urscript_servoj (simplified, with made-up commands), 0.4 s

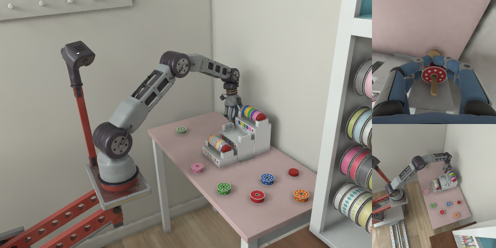R joints -14 51 67 -10 63 4, 991 130 97, 3 -15 -99, 97 25 -1, 0, tips 18 -11 141, 18 5 139, -18 33 146, -18 -33 146. Torso joints 366. Base. Camera 84 -1174 856, 38 81 -44, 89 -45 -6
servoj([-0.2404, 0.8873, 1.1629, -0.1763, 1.1038, 0.0673])
rq_move(254)
set_thumb([0.018, -0.011, 0.141])
set_index([0.018, 0.005, 0.139])
set_middle([-0.018, 0.033, 0.146])
set_ring([-0.018, -0.033, 0.146])
set_torso([0.366])
set_base([0.000, 0.000, 0.0000])

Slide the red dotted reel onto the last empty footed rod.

servoj([-0.2404, 0.9492, 1.1946, -0.1859, 1.0092, 0.0860])
set_thumb([0.018, -0.010, 0.141])
set_middle([-0.018, 0.006, 0.138])
set_ring([-0.018, -0.006, 0.138])
